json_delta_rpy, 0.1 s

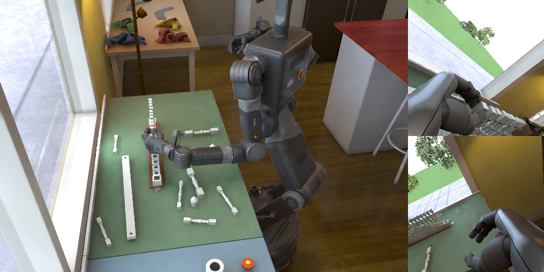R 370 -295 1077, -22 84 -50, 97 25 0, 24, tips 15 27 124, 24 66 125, 6 66 125, -10 40 66, -22 39 59. L 334 422 969, 73 -68 -6, -68 -73 -4, 9, tips 17 -37 124, 23 -61 125, 6 -60 125, -10 -43 56, -22 -42 51. Base. Camera -608 1332 1893, 48 -65 -59, -81 -59 0

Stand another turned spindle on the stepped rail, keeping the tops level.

{"left": {"position": {"x": 0.3, "y": 0.2, "z": 0.8}, "grip": 0.00, "thumb": {"thumb_x": -1.1, "thumb_y": 1.4, "thumb_z": 0.8}}}
